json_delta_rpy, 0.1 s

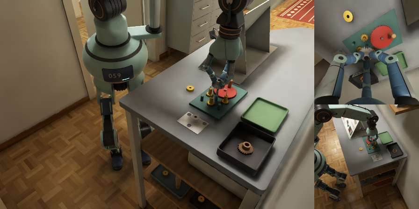R 412 324 102, -1 0 -100, 43 90 0, 15, tips 0 -15 146, 13 8 146, -13 8 146. Base. Camera 958 10 510, -74 14 -65, 20 98 -1

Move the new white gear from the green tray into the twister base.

{"arm": {"position": {"x": -0.2, "y": 0.4, "z": -2.5}, "grip": 0.00}}
